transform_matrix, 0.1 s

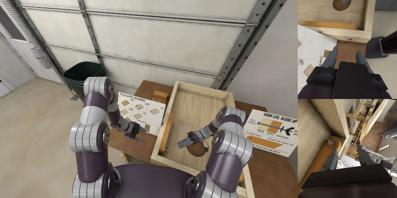R 330 -173 169, -36 85 -38, -53 15 84, 60. L 356 84 203, 5 -61 -79, -94 24 -25, 60. Base. Camera 23 7 925, 68 7 -73, 9 -100 0
right matrix: -0.768 -0.530 -0.360 0.330 -0.500 0.146 0.854 -0.173 -0.400 0.835 -0.377 0.169; gripper: 0.060
left matrix: -0.345 -0.937 0.055 0.356 -0.757 0.244 -0.606 0.084 0.555 -0.251 -0.793 0.203; gripper: 0.060
base: 0.000 0.000 0.000

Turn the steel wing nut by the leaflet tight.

right matrix: -0.766 -0.526 -0.368 0.339 -0.503 0.136 0.853 -0.191 -0.399 0.839 -0.369 0.199
